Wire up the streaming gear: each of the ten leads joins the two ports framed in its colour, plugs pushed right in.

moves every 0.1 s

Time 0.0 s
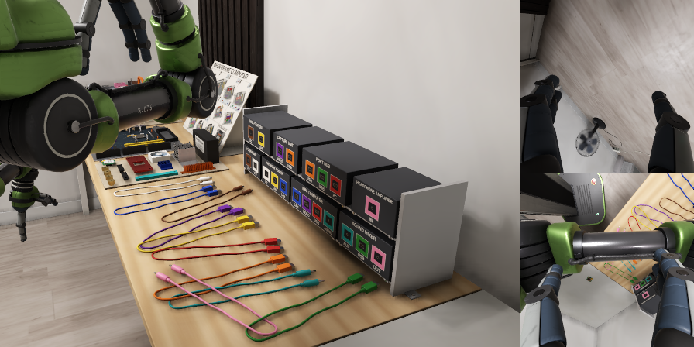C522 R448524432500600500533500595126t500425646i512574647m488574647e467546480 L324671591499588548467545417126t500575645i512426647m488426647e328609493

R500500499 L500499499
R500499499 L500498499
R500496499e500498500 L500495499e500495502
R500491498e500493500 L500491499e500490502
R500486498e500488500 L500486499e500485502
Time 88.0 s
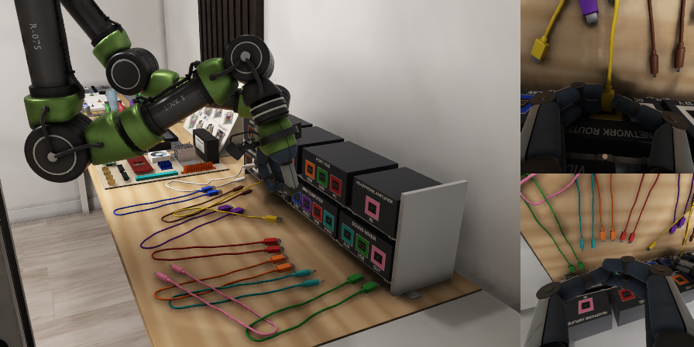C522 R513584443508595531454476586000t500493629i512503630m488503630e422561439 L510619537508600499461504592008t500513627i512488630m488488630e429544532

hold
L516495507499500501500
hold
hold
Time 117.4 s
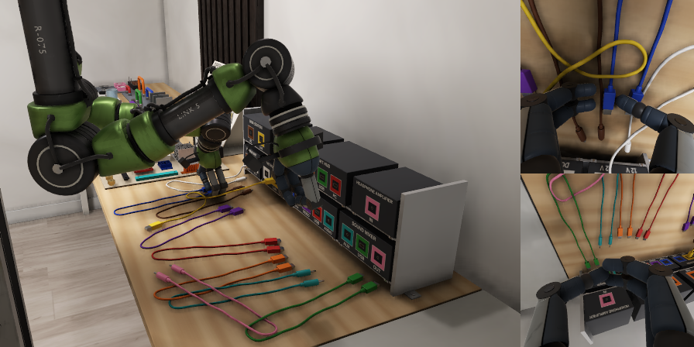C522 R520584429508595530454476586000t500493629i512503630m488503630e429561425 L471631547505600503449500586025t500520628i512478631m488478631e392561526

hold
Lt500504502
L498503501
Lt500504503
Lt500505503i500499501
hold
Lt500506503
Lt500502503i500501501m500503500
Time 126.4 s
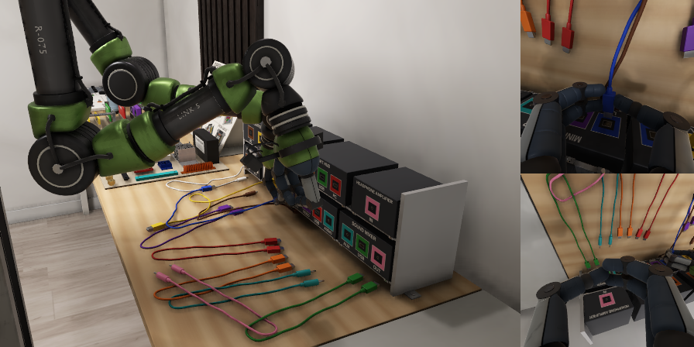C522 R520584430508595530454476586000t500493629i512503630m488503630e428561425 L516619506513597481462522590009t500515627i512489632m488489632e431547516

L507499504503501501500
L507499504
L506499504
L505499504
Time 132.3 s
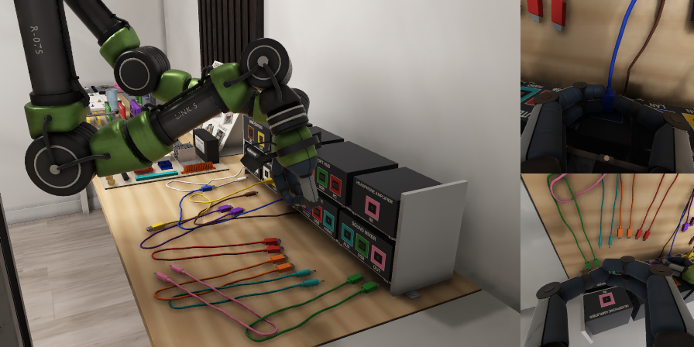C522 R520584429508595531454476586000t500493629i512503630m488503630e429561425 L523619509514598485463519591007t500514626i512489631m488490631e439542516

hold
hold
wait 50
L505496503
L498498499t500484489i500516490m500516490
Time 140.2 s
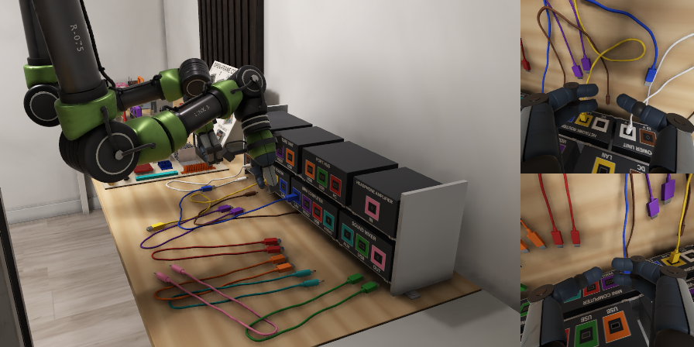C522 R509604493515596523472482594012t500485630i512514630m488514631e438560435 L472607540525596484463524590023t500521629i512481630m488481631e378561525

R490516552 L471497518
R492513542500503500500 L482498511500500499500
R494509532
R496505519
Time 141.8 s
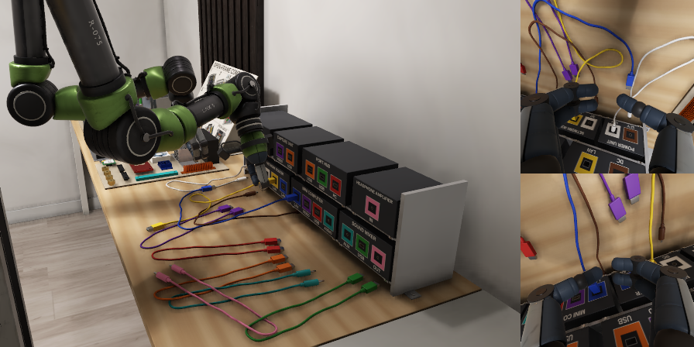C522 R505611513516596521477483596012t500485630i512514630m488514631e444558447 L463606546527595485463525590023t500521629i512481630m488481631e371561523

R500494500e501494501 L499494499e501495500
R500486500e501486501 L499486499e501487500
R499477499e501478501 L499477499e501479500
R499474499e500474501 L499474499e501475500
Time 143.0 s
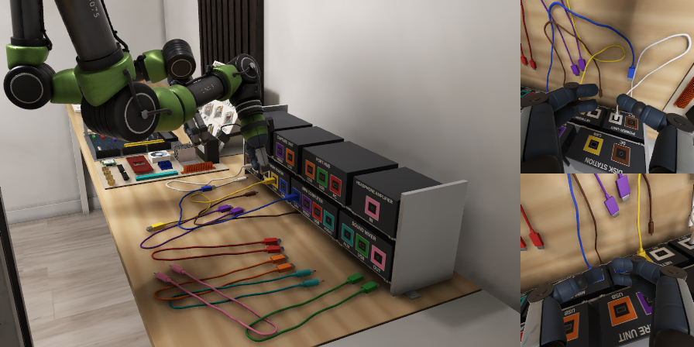C522 R505601513516596521477483596012t500485630i512514630m488514631e444548447 L463596546527595485463525590023t500521629i512481630m488481631e371551523

R501519501495505505500
R501526502493506506500 L499499500
R502526502494506506500
R501518501495504504500
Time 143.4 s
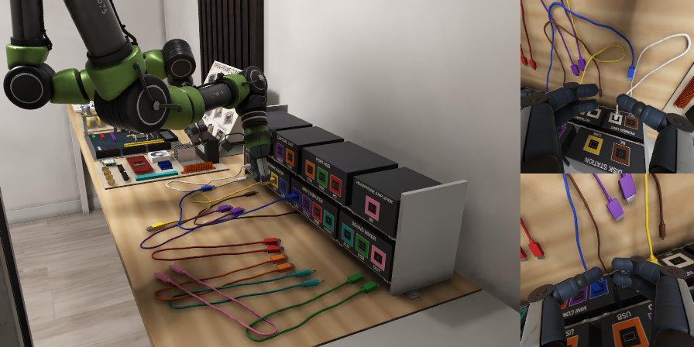C522 R506609514512598514483488598012t500485630i512514630m488514631e448545452 L463596546527595485463525590023t500521629i512481630m488481631e371551523

hold
hold
hold
hold
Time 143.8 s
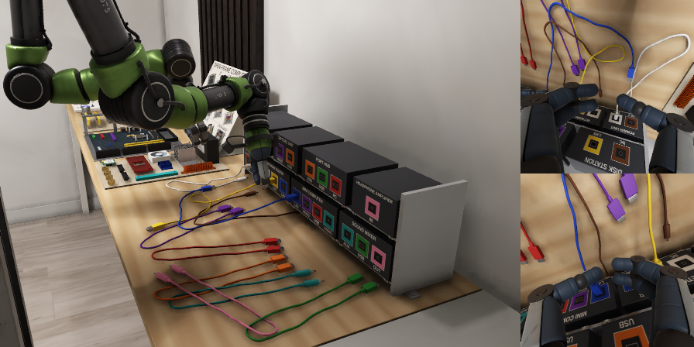C522 R506611514510599511485490598012t500485630i512514630m488514631e449544454 L463596546527595485463525590023t500521629i512481630m488481631e371550523

R499500499
hold
hold
R499500500
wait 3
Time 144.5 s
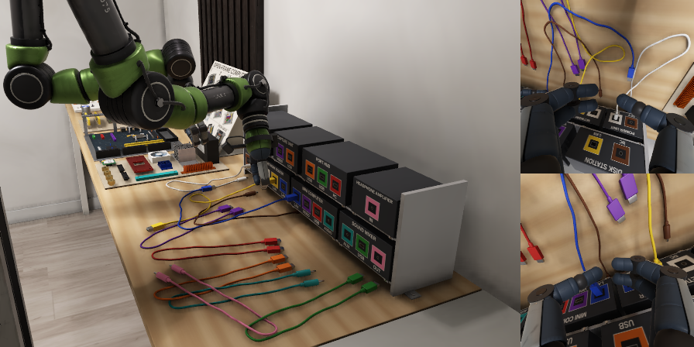C522 R506611514510599511485490598012t500485630i512514630m488514631e449544454 L463596546527595485463525590023t500521629i512481630m488481631e371551523

R500506497499501501500t500499500
R500514496498502502500
R500524495496504503500
R500531496494506504500
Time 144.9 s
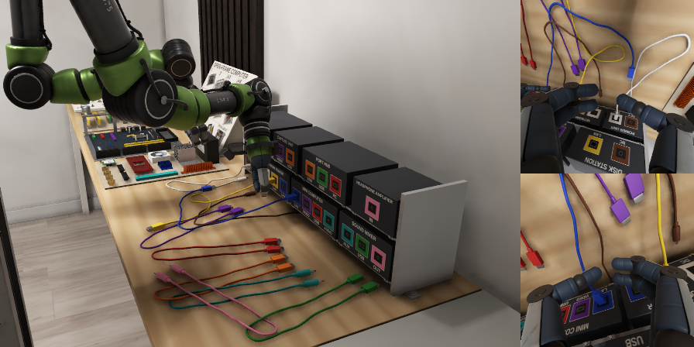C522 R506615513508599509487492599012t500485630i512514630m488514631e451544456 L463596546527595485463525590023t500521629i512481630m488481631e371551523

R500535497493506505500
R500536498494506504500
R499532498496504503500
R499525498
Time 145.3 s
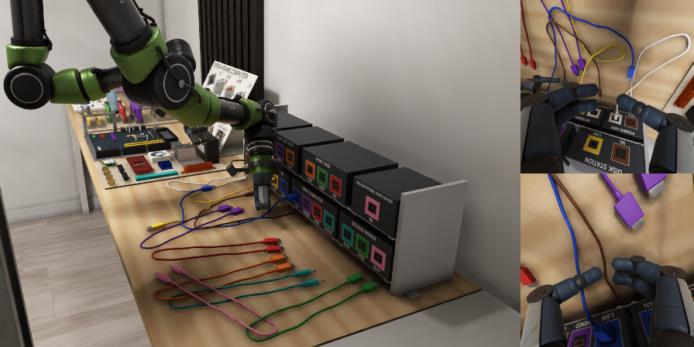C522 R506629513504600500495500600012t500485630i512514630m488514631e457538465 L463596547527595485463525590023t500521629i512481630m488481631e371551523

R499517499
R499511499
hold
hold
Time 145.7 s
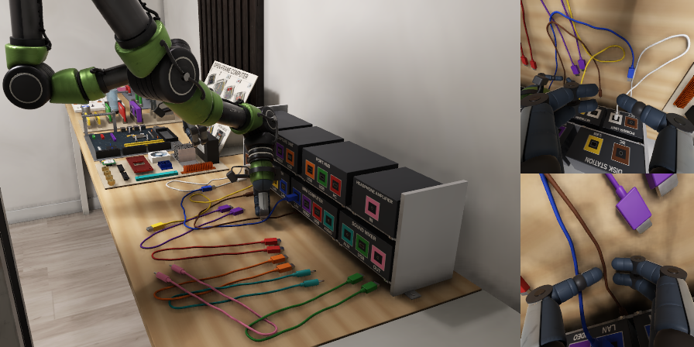C522 R506632512503600500495500600012t500485628i512514630m488514631e459536468 L463596546527595485463525590023t500521629i512481630m488481631e371550523

hold
Rt500499502
hold
Rt500499503
Rt500503502i500496501m500495500
R499501500
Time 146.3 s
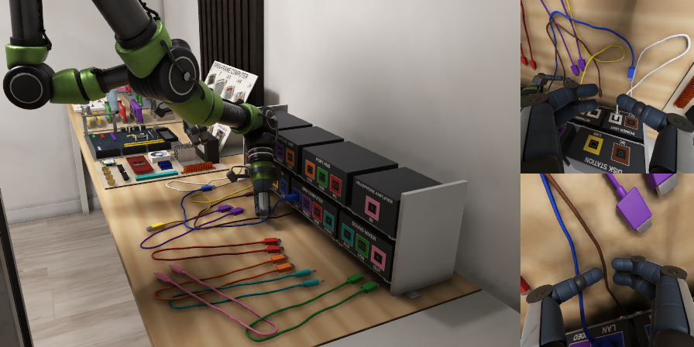C522 R506632512503600500495500600011t500485628i512514630m488514631e459535468 L463596546527595485463525590023t500521629i512481630m488481631e371550523

R499501500t500503501i500495500m500495499
R499500500t500504501i500495500m500495500
Rt500504501i500495500m500495500
Rt500504501i500495500m500495500
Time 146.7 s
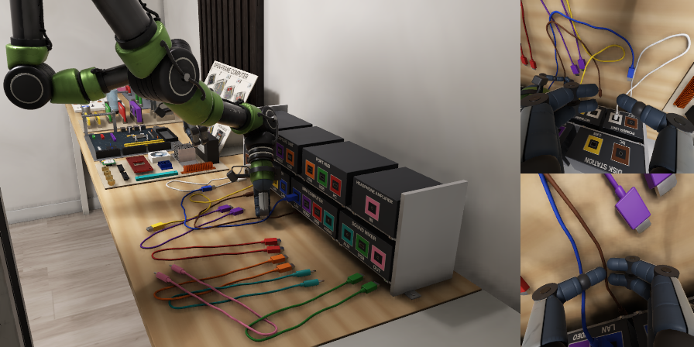C522 R506632513503600500495500600000t500491629i512508631m488507631e459536468 L463596546527595485463525590023t500521629i512481630m488481631e371551523

Rt500504501i500495500m500495500
Rt500504501i500495500m500495500
R499500499t500504501i500495500
Rt500502499i500498498m500497498
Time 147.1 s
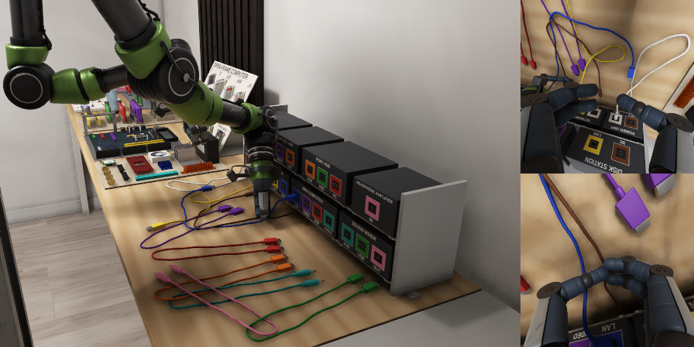C522 R506631513503600500495500600000t500493630i512504632m488504632e459536467 L463596546527595485463525590023t500521629i512481630m488481631e371550523

Rt500506496i500494496m500494496
R499501499t500510493i500492494m500491494
Ri500491494m500491494
hold
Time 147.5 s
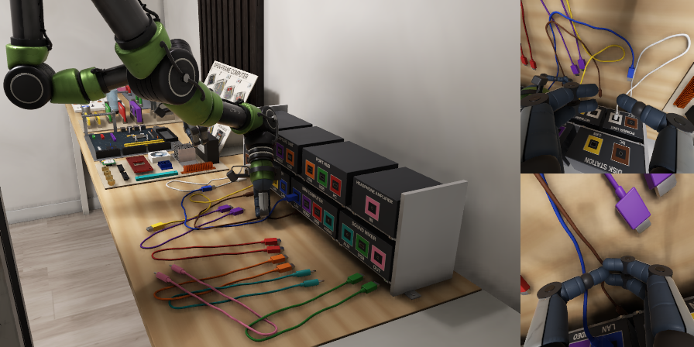C522 R506632513503600500495500600000t500494629i512503631m488503631e459536467 L463596546527595485463525590023t500521629i512481630m488481631e371551523

R499499499i500492495
Rt500510494
hold
hold
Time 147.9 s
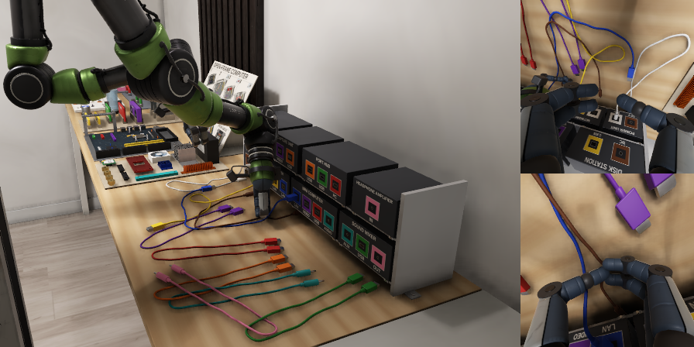C522 R506632513503600500495500600000t500494629i512503631m488503631e459536467 L463596546527595485463525590023t500521629i512481630m488481631e371551523

hold
hold
R496496499500499500500
R492493499500498500500
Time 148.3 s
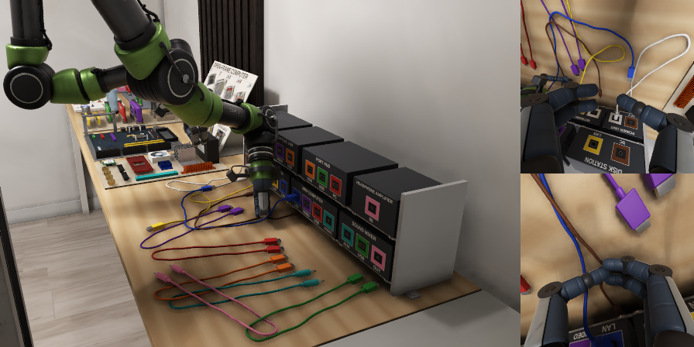C522 R506631512503600500495500600000t500494629i512503631m488503631e458536467 L463596546527595485463525590023t500521629i512481630m488481631e371551523

R484490499500496500500
R478490499500494500500
R472493498500492500500
R469496497500490500500
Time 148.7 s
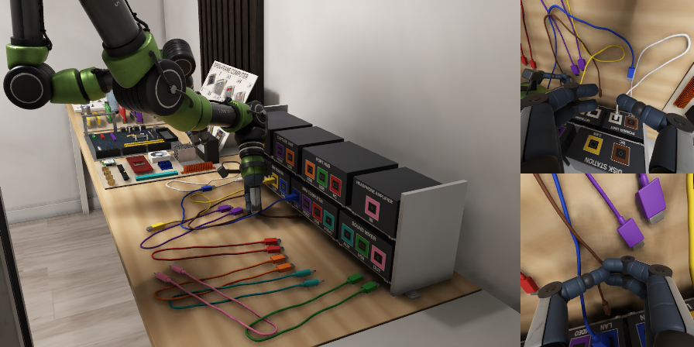C522 R499628512503600500488500599000t500495629i512503631m488503631e452541462 L463596546527595485463525590023t500521629i512481630m488481631e371551523

R470500498500491500500
R474503498500492500500
R480505499501495500500
R485505499500496500500
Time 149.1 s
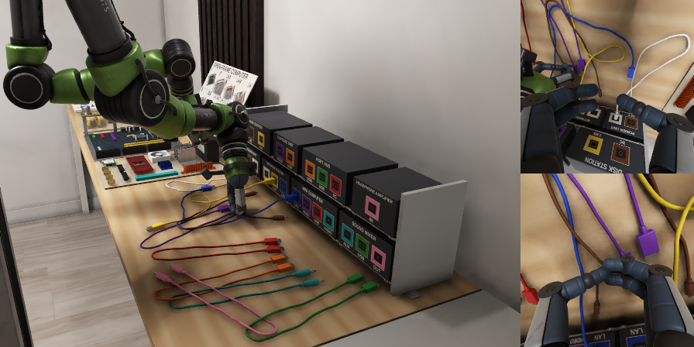C522 R490629512503600501479500598000t500495629i512503631m488503631e446544457 L463596546527595485463525590023t500521629i512481630m488481631e371551523

R491503499
R495502499500499500500
hold
hold
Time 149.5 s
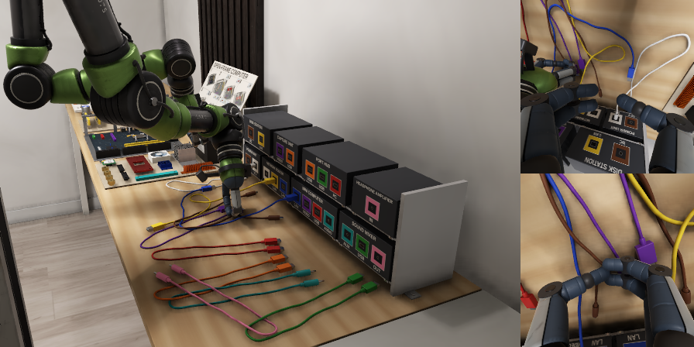C522 R488630512503600501477500597000t500495629i512503631m488503631e445545456 L463596546527595485463525590023t500521629i512481630m488481631e371550523

R498496500500498500500t500509494
R498492502500495500500
R497487505500489500500
R497483507500484500500
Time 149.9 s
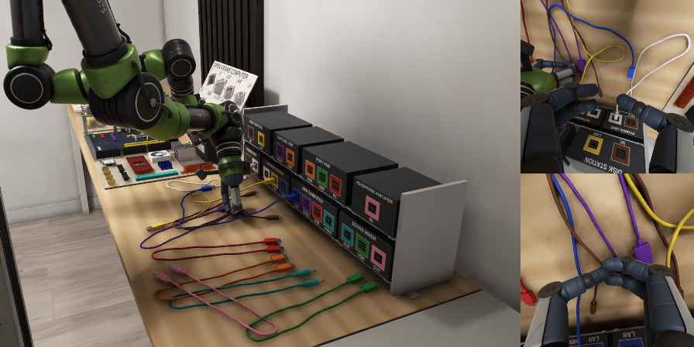C522 R488628513503600501472500596000t500495629i512503631m488503631e444545455 L463596546527595485463525590023t500521629i512481630m488481631e371551523

R494483508500479500500
R491486507500475500500
R489496501500473500500
R490506495500473500500
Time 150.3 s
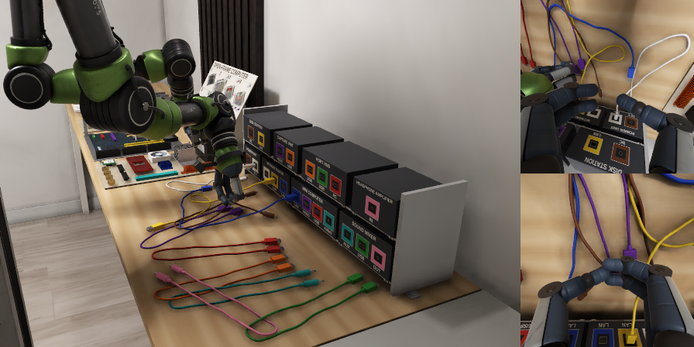C522 R485623515503600502447500585000t500495629i512503631m488503631e441547452 L463596546527595485463525590023t500521629i512481630m488481631e371551523

R491513490500476500500
R494514489501480499500
R496512490501486499500
R497509491501491500500
